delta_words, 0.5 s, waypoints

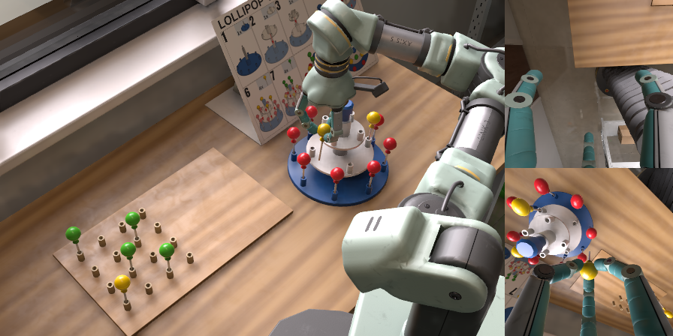R 133 923 931, 0 100 0, -67 0 -75, 20, tips 0 -18 146, 16 9 146, -16 9 146. L -259 783 261, 0 100 0, 31 0 95, 142, tips 0 82 147, 71 -41 147, -71 -41 147. Base. Camera 1887, 0 74 67, 100 0 0

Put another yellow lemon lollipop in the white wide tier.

R right 64 down 30 away 26 cw 4 close 15t500507497i490495495m510495495 L right 0 B500500500
